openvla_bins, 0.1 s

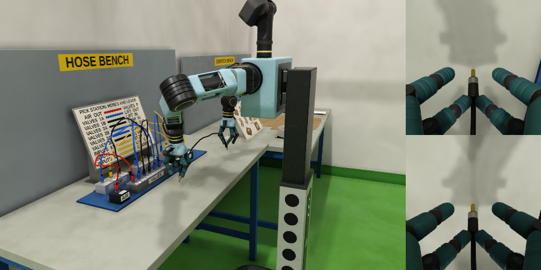R 134 35 1743, -3 98 18, 88 11 -46, 40, tips 19 -28 131, 19 28 131, -19 9 132, -19 -10 132. L -99 151 1318, 6 94 34, -88 -11 46, 40, tips 19 28 131, 19 -28 131, -19 -9 131, -19 10 131. Base. Camera 574, -2 -97 -25

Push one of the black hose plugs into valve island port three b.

127 128 129 128 128 128 92 128 128 128 128 128 128 128 128 128 128 128 128 127 128 129 128 128 128 92 128 128 128 128 128 128 128 128 128 128 128 128 134 127 128
